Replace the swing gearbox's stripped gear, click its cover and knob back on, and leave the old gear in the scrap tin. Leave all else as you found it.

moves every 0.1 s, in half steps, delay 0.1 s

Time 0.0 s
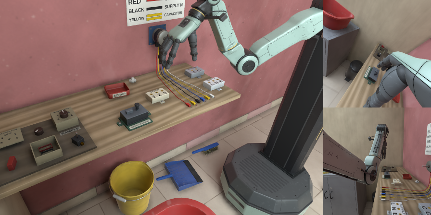C535 R522594470500600500415500447115t519487648i527625649m505626650r484626645e596605498

hold
Rm500498500
Ri497500500m500477498r500488501
Ri495500500m501448482r500451492
Ri493500499m502436455r502430465
Rm502453450r503440438
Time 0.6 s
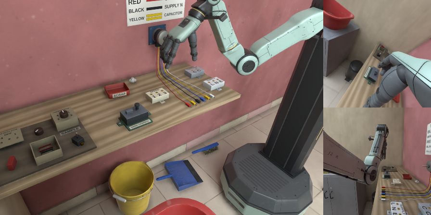C535 R522594470500600500415500447099t519487648i524624649m506586640r483592643e596605498

Rm502480464r504472445
hold
Rm500498492r500500491
Rm500499494r500500497
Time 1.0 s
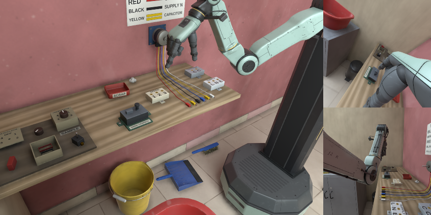C535 R522594470500600500415500447081t520487647i520621650m508553595r487548582e596605498

R500494500m500500496
R500480500e500480500
R500464500e502464500
R500456500e500456500
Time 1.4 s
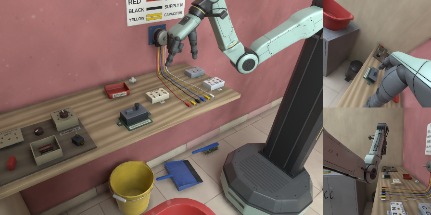C535 R522590470500600500415500447081t520487647i520621650m508553590r487548580e595603498

R502456500e500458500
R500462500e502462500
R500478500e504474500
hold
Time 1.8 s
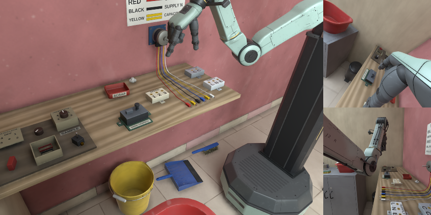C535 R522582470500600500415500447081t520487647i520621650m508553590r487548580e595594498

hold
hold
hold
R500498500
B500500502
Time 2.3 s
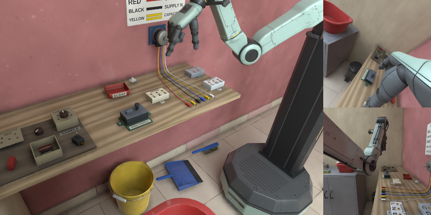C535 R522582470500600500415500447081t520487647i520621650m508553590r487548580e596593498

B500500507
B500500516
B500500525
R502500496 B500500533
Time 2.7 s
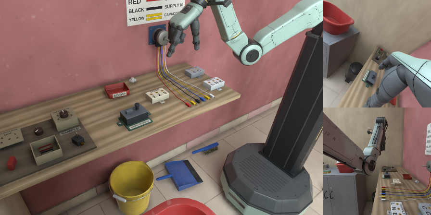C535 R523581467500600500417500445081t520487647i520621650m508553590r487548580e596593496

B500500541
R502498498 B500500547
B500500553
B500500557
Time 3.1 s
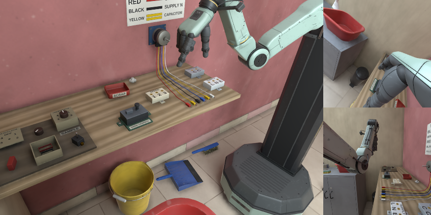C535 R531581446500600500424500435081t520487647i520621650m508553590r487548580e600593484

R502500498 B500500561
B500500563
B500500565
B500500564
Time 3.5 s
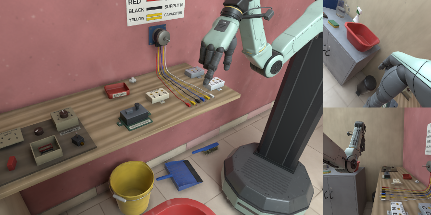C535 R548581417500600500437500422081t520487647i520621650m508553590r487548580e609593467

B500500563
B500500560
B500500557
B500500552
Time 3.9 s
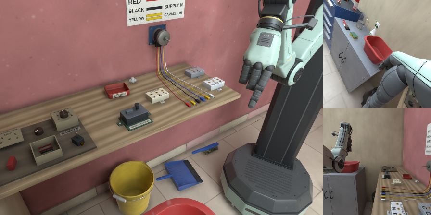C535 R571581390500600500454500411081t520487647i520621650m508553590r487548580e621593451

B500500547
B500500540
R498500502 B500500532
B500500524
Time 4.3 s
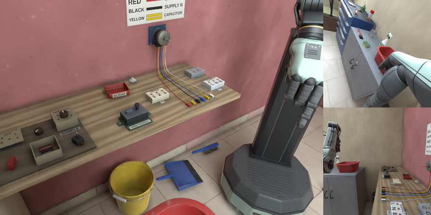C535 R592581374500600500467500406081t520487647i520621650m508553590r487548580e632593442

B500500516
R496500502
B503500498
B510500489
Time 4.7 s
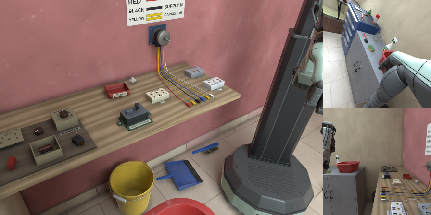C535 R599581369500600500472500404081t520487647i520621650m508553590r487548580e636593439

R500500498 B519500479
R497502494 B528499470
R495504494 B535499462
B542498456
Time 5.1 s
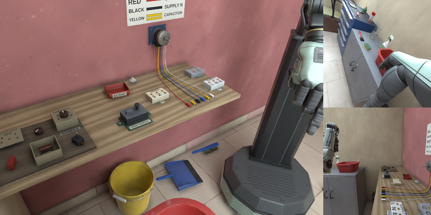C535 R588581368500600500467500406081t520487647i520621650m508553590r487548580e629593435

B547498450
R498500502 B552497445
B556497441
B559497439
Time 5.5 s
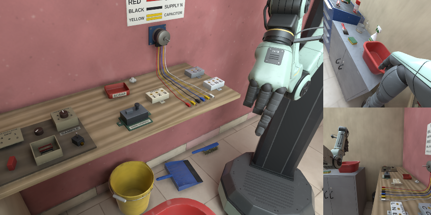C535 R559581367500600500453500412081t520487647i520621650m508553590r487548580e609593427

B560497437
R498500500 B560496436
B559496437
B557497441
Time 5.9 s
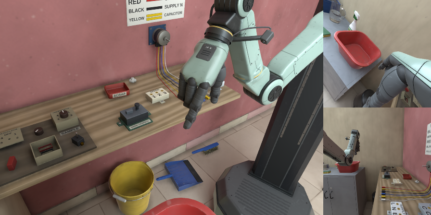C535 R521581371500600500436500423081t520487647i520621650m508553590r487548580e582593421

B554497446
B549497449
B543498454
B536498463
